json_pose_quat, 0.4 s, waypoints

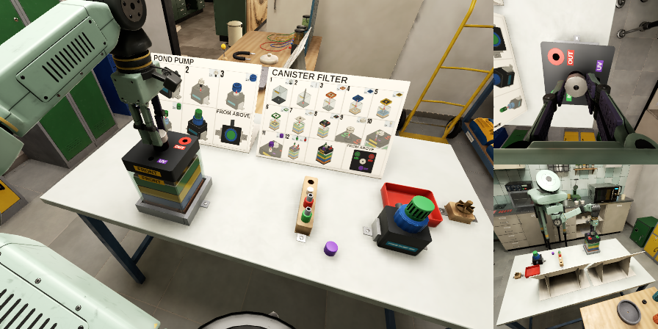R 681 208 242, 0 0 -100, -97 25 0, 35. Base. Head 0 44. Camera 239 0 557, 73 0 -69, 0 -100 0
{"arm": {"position": [0.681, 0.208, 0.242], "rotation": [0.001, -0.613, 0.790, 0.000], "gripper": 0.035}, "base": [0.000, 0.000, 0.000], "head": [0.000, 0.759]}

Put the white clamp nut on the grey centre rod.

{"arm": {"position": [0.681, 0.206, 0.242], "rotation": [0.002, -0.209, 0.978, 0.001], "gripper": 0.000}}
